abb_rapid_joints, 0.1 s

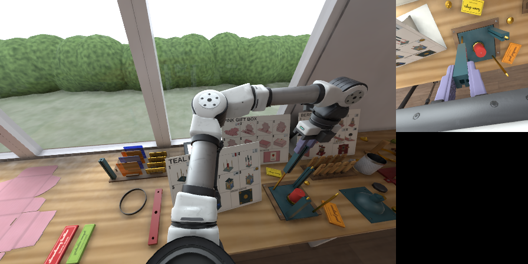R joints 8 113 86 88 67 95 -97, 549 -439 311, 0 0 -100, -1 -100 0, 20. Torso joints 671. Base. Head -7 39. Camera 255 -10 674, 77 -9 -63, -12 -99 0
MoveAbsJ [7.8,112.6,85.9,88.0,67.5,94.6,-97.2], vmax, fine, tool0;
g_MoveTo 19.7;
Set_torso [671.0];
Set_base [0.0,0.0,0.0];
Set_head [-7.0,38.9];

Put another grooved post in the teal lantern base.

MoveAbsJ [7.5,111.2,87.3,89.7,68.8,92.7,-97.9], vmax, fine, tool0;
g_MoveTo 0.0;
Set_base [0.0,0.1,0.0];
Set_head [-7.1,38.9];
